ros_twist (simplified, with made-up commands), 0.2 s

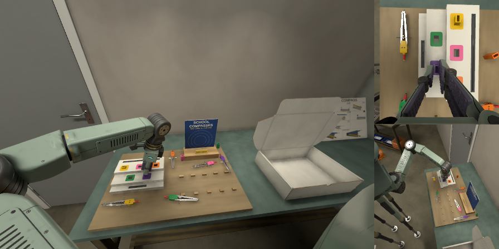R 656 -90 101, 15 29 -94, 91 -42 2, 12. Base. Camera 233 -47 562, 73 -45 -51, -52 -85 0

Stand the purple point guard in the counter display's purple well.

twist: {linear: {x: 0.002, y: -0.001, z: -0.022}, angular: {x: 0.00, y: 0.00, z: 0.00}}
gripper: {position: 0.008}
cmd_vel: {linear: {x: 0.000, y: 0.000}, angular: {z: 0.00}}
